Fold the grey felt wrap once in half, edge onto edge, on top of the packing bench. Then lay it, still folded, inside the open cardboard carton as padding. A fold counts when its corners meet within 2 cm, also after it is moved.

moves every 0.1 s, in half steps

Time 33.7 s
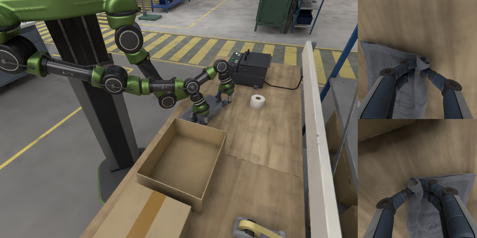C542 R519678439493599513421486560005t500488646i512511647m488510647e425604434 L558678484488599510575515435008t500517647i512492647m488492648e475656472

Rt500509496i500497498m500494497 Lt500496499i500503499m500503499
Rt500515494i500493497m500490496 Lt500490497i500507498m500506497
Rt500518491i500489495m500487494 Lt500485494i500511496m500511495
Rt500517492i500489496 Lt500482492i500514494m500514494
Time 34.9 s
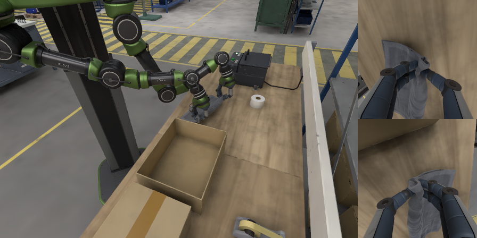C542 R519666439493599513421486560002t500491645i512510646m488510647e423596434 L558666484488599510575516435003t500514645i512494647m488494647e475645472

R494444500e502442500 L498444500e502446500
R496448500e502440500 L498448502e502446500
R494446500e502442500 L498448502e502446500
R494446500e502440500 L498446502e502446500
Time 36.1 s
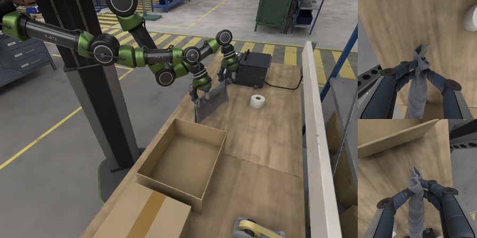C542 R519640439492599513421486560002t500491645i512510646m488510647e423570434 L558640484488599510575516435003t500514645i512494647m488494646e475619472

R494466502e506440502 L498466500e498456498
R494480502e506458502
Re504478502
hold
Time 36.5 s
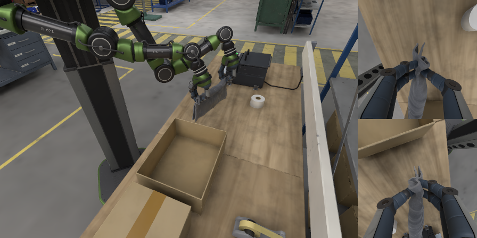C542 R519637439492599513421486560002t500491645i512510646m488510647e424563434 L558637484488599510574516435003t500514645i512494647m488494646e474613472

hold
hold
R494496500
hold
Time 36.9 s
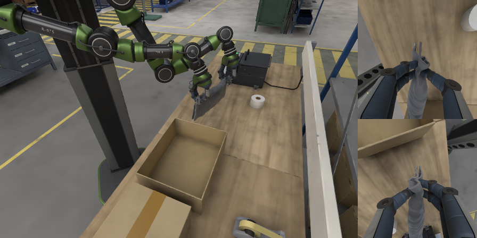C542 R519637439492599513421486560002t500491645i512510646m488510647e424564434 L558637484488599510574516435003t500514645i512494647m488494646e474614472

hold
hold
hold
hold
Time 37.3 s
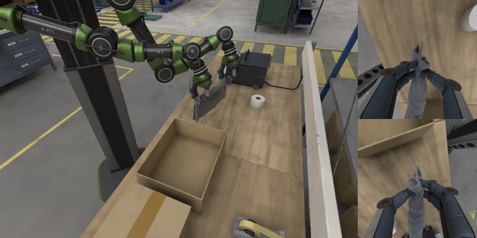C542 R519637439492599513421486560002t500491645i512510646m488510647e424563434 L558637484488599510575516435003t500514645i512494647m488494646e474614472

hold
hold
hold
hold
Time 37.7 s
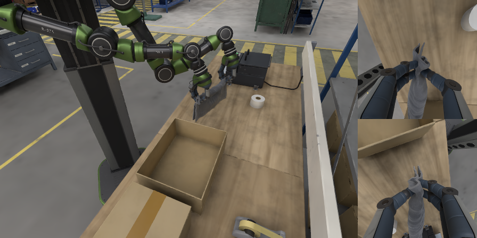C542 R519637439492599513421486560002t500491645i512510646m488510647e424563434 L558637484488599510574516435003t500514645i512494647m488494646e474614472

hold
hold
hold
hold
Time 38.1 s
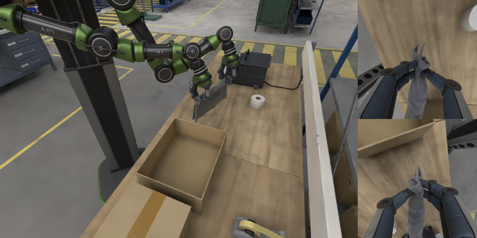C542 R519637439492599513421486560002t500491645i512510646m488510647e424563434 L558637484488599510574516435003t500514645i512494647m488494646e474614472

hold
hold
hold
hold
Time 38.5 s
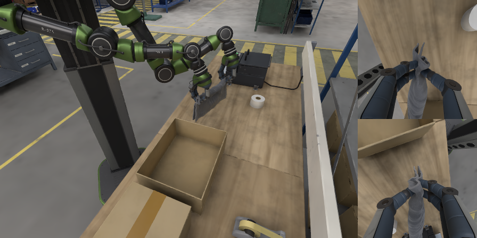C542 R519637439492599513421486560002t500491645i512510646m488510647e424563434 L558637484488599510574516435003t500514645i512494647m488494646e474614472

hold
hold
hold
hold
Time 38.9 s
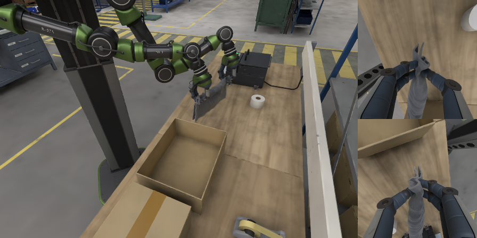C542 R519637439492599513421486560002t500491645i512510646m488510647e424563434 L558637484488599510574516435003t500514645i512494647m488494646e474614472

hold
hold
hold
hold
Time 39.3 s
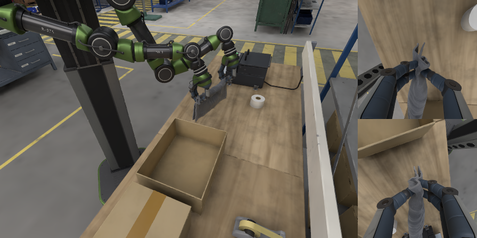C542 R519637439492599513421486560002t500491645i512510646m488510647e424563434 L558637484488599510574516435003t500514645i512494647m488494646e474614472

hold
hold
hold
R494480498498500498500 L496482500500498498500
R492464497498500496500 L494464498498498496500
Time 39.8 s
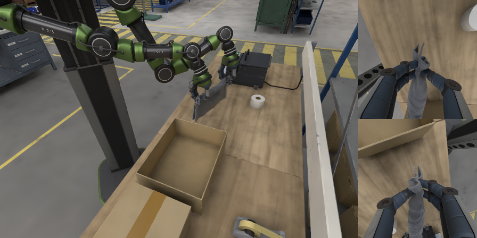C542 R519637439492599513421486560002t500491645i512510646m488510647e424564434 L558636484488599510575516435003t500514645i512494647m488494646e474614472

R487444493496500496500 L490444495497498492500
R483434489496500496500 L487432489495498492500
R481426485494500496500 L483426485495498492500
R479428479494502496500 L483428479495500492500
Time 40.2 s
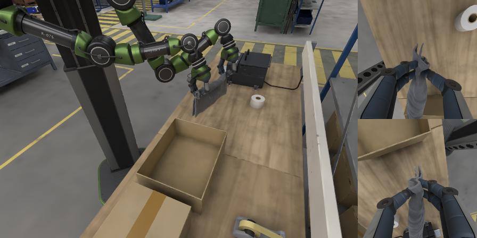C542 R517627437495599510421490560002t500491645i512510646m488509647e420572434 L557627482492599508576511436003t500514645i512494647m488494646e475613472

R476432466494502496500 L476432468495500492500
R471438450494502496500 L469438452495502492500
R465446428494502496500 L459446435493502492500
R458458413494502498500 L450456419492504495500
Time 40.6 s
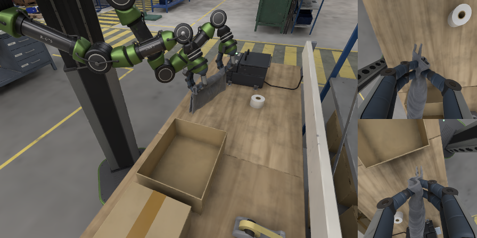C542 R514616430497600507421494561002t500491645i512510646m488509647e416578431 L553616475497600505576506435003t500514645i512494647m488494646e475613471

R451470399494500500500 L442470410492504497500
R446482391494500500500 L433482404492506499500
R440490386 L425490399492508501500
R436492380496500500500 L417492393490510503500
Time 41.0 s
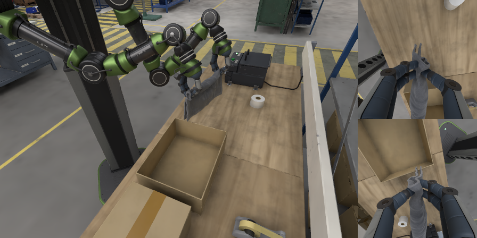C542 R506613412498600504421496562002t500491645i512510646m488509647e411585423 L543612459498600501574502433003t500514645i512494647m488495646e468616466

R431494374496500500500 L410494390490512505500
R429494373496500498500 L406494388488514505500
R427496377496502498500 L408496392490518507500
R428498383 L411498398490522507500
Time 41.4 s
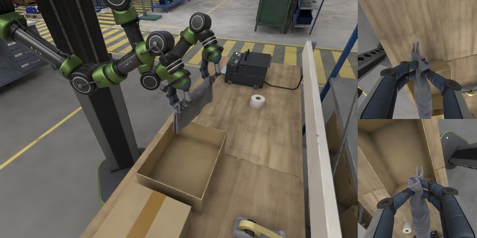C542 R495612391498600502422497562002t500491645i512510646m488509647e404592414 L528612440496600496568500427002t500514645i512494647m488495646e459618463

R430498389498504498500 L413498402493526509500
R433498394498506498500 L415500406493528509500
R431500396498508498500 L417500405495530508500
R429500399498508498500 L417500405495532508500
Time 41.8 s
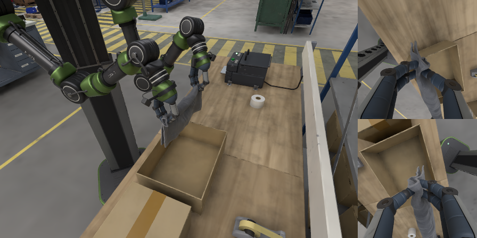C542 R484612372500600501423499564002t500491645i512510646m488509647e397596407 L514612424491599494557500418002t500514645i512494647m488495646e453619461

R429500403498508498500 L420500409497530508500
R434500412498508498500 L424500417498528506500
R443502430500508498500 L435502432500524504500
R454502449500506498500 L448502449502520500500
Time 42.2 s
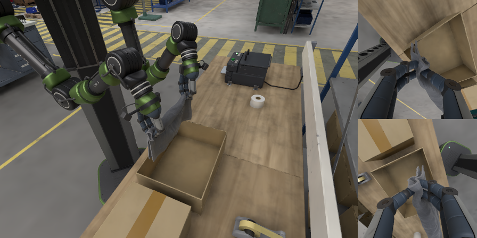C542 R473612357501600501426500568002t500491645i512510646m488509647e391599401 L502612410487599495543502410002t500513645i512494647m488495646e451619459

R470500472 L468502472
L483500489500506500500
R492498499500502500500
hold
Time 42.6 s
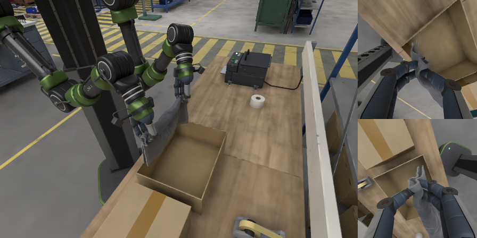C542 R469613353501600501427500569002t500491645i512510646m488509647e389600400 L498613406487599497538502407002t500513645i512494647m488495646e450619459

hold
hold
hold
L496498500
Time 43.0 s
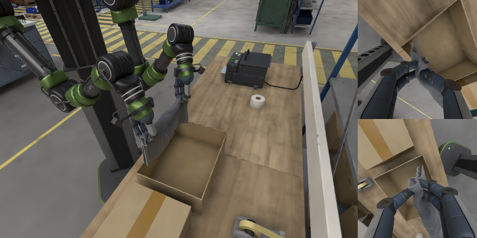C542 R469613353501600501428500569002t500491645i512510646m488509647e389600399 L498613406486599497538502407002t500513645i512494647m488495646e450619459

hold
R498498502
hold
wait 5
R496502500 L496500500
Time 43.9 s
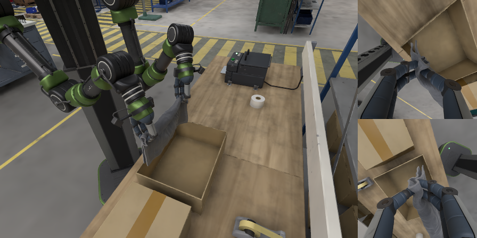C542 R469613353501600501428500569002t500491645i512510646m488509647e389600399 L498613406486599497538502407002t500513645i512494647m488495646e450619459

R494516498 L494514498500498498500
R492534495 L490534497502496498500
R489554493 L486554497504492496500
R489568493498500500500 L484568497504490496500
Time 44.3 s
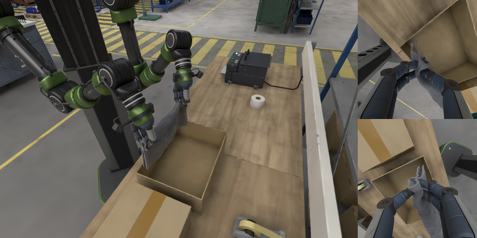C542 R469619352501600501428500569002t500491645i512510646m488509647e387601400 L497619405487599498541503409002t500513645i512494647m488495646e446620461

R490580495 L484582497504488496500
R492588497496498502500 L484590499504488496500
R494592498 L488594501504488496500
R496592498496496500500 L492594503504490494500
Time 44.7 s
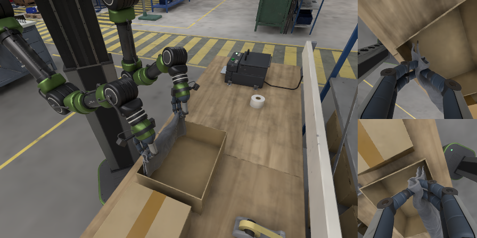C542 R468633351500600500427500569002t500491645i512510646m488509647e383605402 L495633405489599499547504412002t500513645i512494647m488495646e436619469

R506584496494496498500 L504586496502490494500
R517574489492494497500 L515576489501492492500
R537564481490492497500 L535564482501492492500
R552558474488492495500 L550556474503492492500
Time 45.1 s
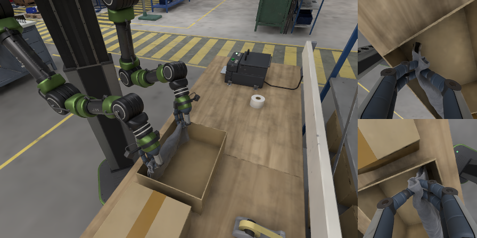C542 R472646349501600495425504566002t500491645i512510646m488509646e382606403 L498646403493600500551504414002t500513645i512494647m488495646e432619473

R566552469487490493500 L564552470503492490500
R572552467485490491500 L570550467503492490500
R570552469485488489500 L570552467505492490500
R564554472483486489500 L566552469505492492500
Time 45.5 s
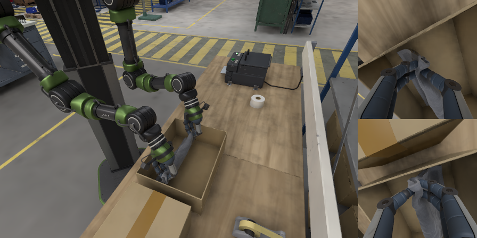C542 R484655344506599488421512561002t500491645i512510646m488509646e388601400 L510655397498600503555503417002t500513645i512494647m488495646e438620468

R556554476481484489500 L560554472507494491500
R551556478481482489500 L554554474507494491500
R543558481483482489500 L549558477507496491500
R535560484483482487500 L541558481506496494500
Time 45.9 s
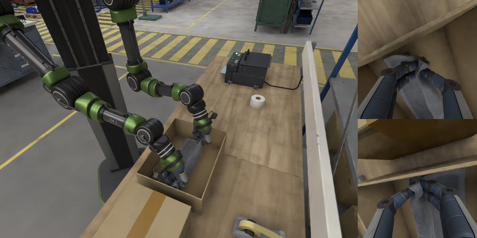C542 R493665339512597479417522551001t500491645i512510646m488509646e395595398 L520665393502600507558505419002t500513645i512494647m488495646e444620462

R525554488485484489500 L531554486504498494500
R518544493487484489500 L521542491504498496500
R508526497 L512526495
L504512498
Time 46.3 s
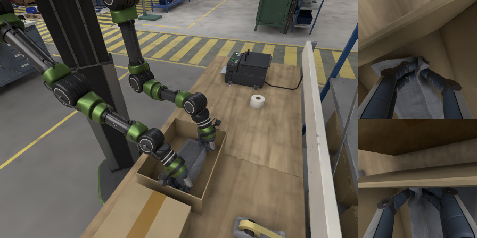C542 R496672338519595474414529543001t500491645i512510646m488509646e399591396 L524672391503599509559506419002t500513645i512494647m488495646e447619459

R498502500498498498500 L500502500500500498500
hold
hold
hold
R498496500498498500500t500513494i500493497m500491496 Lt500488495i500509495m500508496
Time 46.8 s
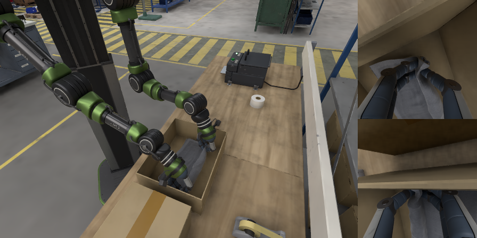C542 R496673338520595474414529542001t500491645i512510646m488509646e399591396 L524672391504599509559505419002t500513645i512494647m488495646e447619459

Rt500502497i500501499m500500499 Lt500497498i500499498m500498499
R496494502t500490500i500510501m500511501 L498496502t500507500i500487499m500486500
R496490502500502502500t500485500i500513501m500514501 L498492502t500511501i500484500m500483501
R494480502504506504500t500485501i500513501m500514501 L494482502498500498500t500512501i500484500m500483500
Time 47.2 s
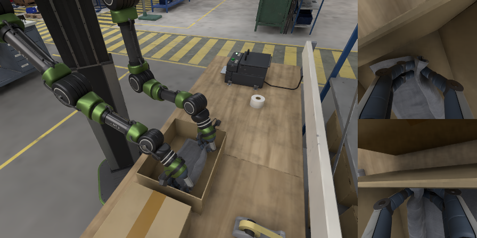C542 R496672338519594473414529542016t500484645i512517646m488516647e399591396 L524672391504599509559505419016t500518645i512485646m488485646e447619459

R494466504508510505500t500491500i500507500m500508500 L492468503496500498500t500507501i500491501m500491501
R492448507513514509500t500497500i500502500m500503500 L488448503492500501500t500502500i500497500m500497500
R493432509515516511500 L484432505490500501500
R491420511517516511500t500501500 L482422505490502501500t500499500
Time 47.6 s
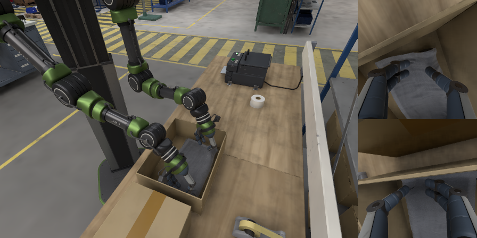C542 R496665338513597478416523549031t500475645i512523646m488524647e398592396 L523665391504600506559502419031t500525645i512477646m488477647e446619460

R491416511517516511500 L482418505490502499500
R489416511517514511500 L480416505490502499500
R487416513517512509500t500495500i500505500m500504500 L478416505490502499500t500505500i500495500m500496500
R481414519517512509500t500493500i500507500m500506500 L472416506490502499500t500507500i500493500m500493500
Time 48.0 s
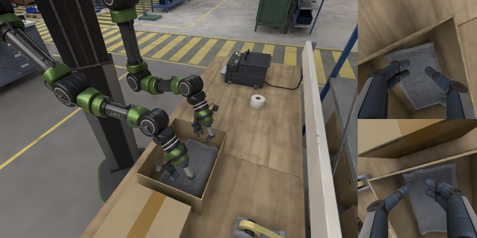C542 R494652340506599486419513558032t500475645i512524647m488524647e399591396 L520652392505600500558497418032t500525645i512476646m488476647e444620462

R478414526515510507500m500506500 L466416506492504499500m500494500
R476416530513510507500 L462416507492504499500
R476422532510508505500 L464420506494504498500
R480434525508506505500 L470432506494504498500
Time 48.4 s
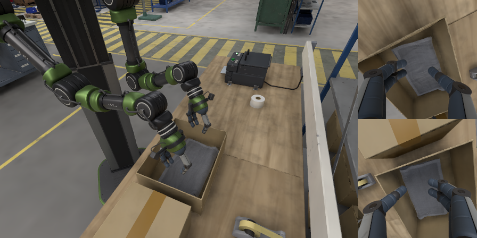C542 R491638345502600494422506563044t500469645i512530647m488530647e398592397 L515638393506600495556492418044t500531645i512470646m488470647e443620463

R485448519506504504500 L476448506
R491466511 L484468503498502498500
hold
hold
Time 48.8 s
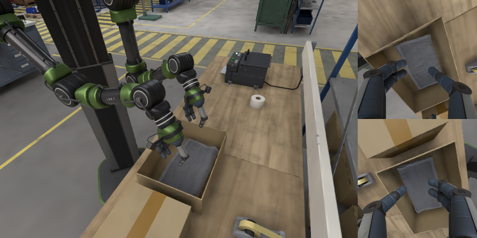C542 R489632347500600497424503564044t500469645i512530647m488530647e398592397 L512632393507599493555490417044t500531645i512470646m488470647e443620463

hold
L498498502
hold
hold
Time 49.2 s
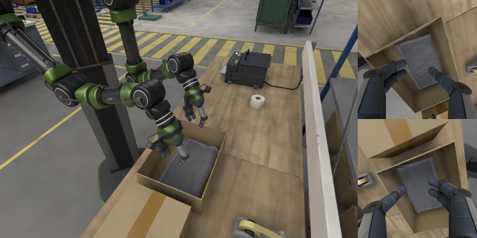C542 R489631347500600497424502564044t500469645i512530647m488530647e398592397 L512631393507599493555490417044t500531645i512470646m488470647e443620463

hold
hold
hold
hold
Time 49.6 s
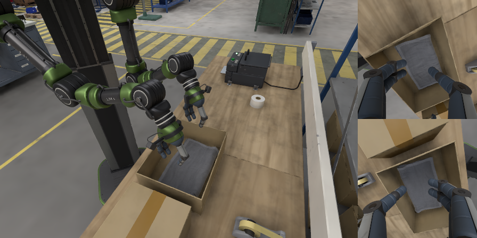C542 R489632347500600497424502564044t500469645i512530647m488530647e398592397 L512631393507599493555490417044t500531645i512470646m488470647e443620463

hold
hold
